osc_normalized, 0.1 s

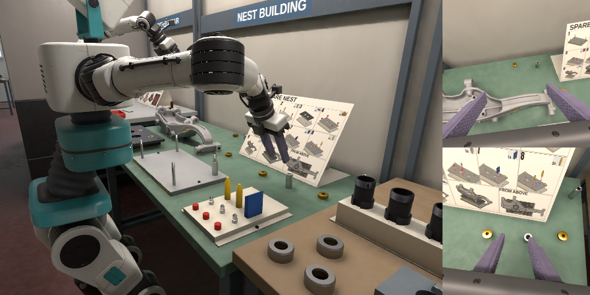R 527 -327 91, 50 8 -86, 5 -100 -6, 50. L 489 250 329, 62 0 -79, -1 -100 0, 128. Base. Camera -98 -931 384, 53 79 -30, 83 -55 0

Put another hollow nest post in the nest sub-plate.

[0.032, -0.043, -0.021, -0.011, -0.037, 0.104, 0.22, 0.000, 0.000, 0.000, 0.000, 0.000, 0.000, -1.00, 0.000, 0.000, 0.000]
